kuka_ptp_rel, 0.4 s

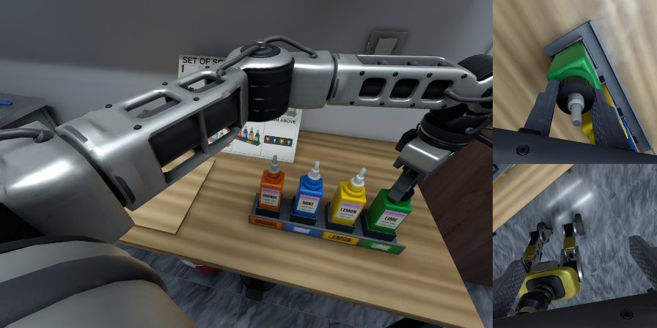R joints 148 47 -101 101 136 -113 60, 310 -211 444, 0 0 -100, 0 -100 0, 110. L joints 93 1 -91 60 -87 90 130, 513 -26 150, 0 0 -100, -94 33 0, 34. Torso joints 479. Base. Head 37 42. Camera 107 50 469, 59 45 -67, 60 -80 0

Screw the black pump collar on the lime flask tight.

L: PTP_REL {A1 -0.38, A2 0.05, A3 0.39, A4 0.14, A5 -0.61, A6 -0.01, A7 -46.32}
L: GRIP(28.7)
